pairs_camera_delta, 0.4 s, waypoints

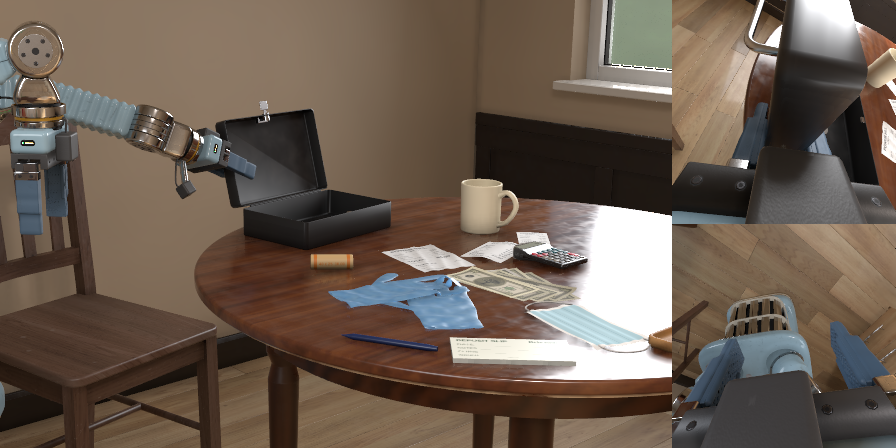R -393 -11 1448, -1 97 24, -7 24 -97, 94. L -182 -100 2068, 67 31 67, 72 -9 -68, 35. Camera 508, 1 -97 -24

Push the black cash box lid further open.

R: position x=+0 y=+0 z=+0 rotation rx=+0.0 ry=+0.0 rz=-0.1 | L: position x=-1 y=-1 z=+4 rotation rx=+0.0 ry=+1.2 rz=+0.4 grip=-34
